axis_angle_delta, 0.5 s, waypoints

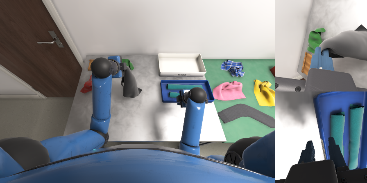R 428 -262 93, 34 1 -94, 94 2 34, 31. L 536 77 285, 66 -23 -72, -75 -9 -66, 3. Base. Head 0 60. Camera 97 0 785, 50 0 -87, 0 -100 0

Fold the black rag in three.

right position: 0.1 0.0 0.1
left position: -0.7 -2.2 5.3; rotation: -0.74 -0.67 -0.03 9.3; gripper: 0.0
